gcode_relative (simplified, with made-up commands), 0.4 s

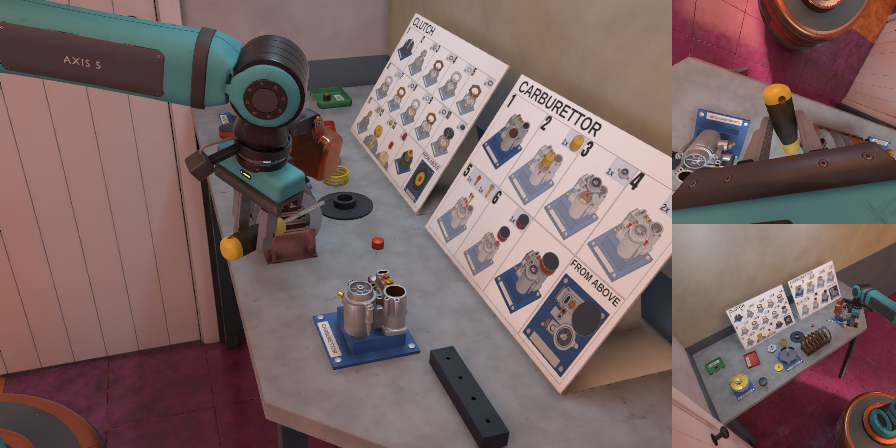R 576 -79 137, -13 18 -98, -60 77 22, 33. Camera 527 -830 581, 18 85 -50, 98 -21 0

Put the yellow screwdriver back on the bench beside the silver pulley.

G91 G1 X-0.4 Y86.2 Z16.0 A0.1 B-0.1 C-3.4 S21.0
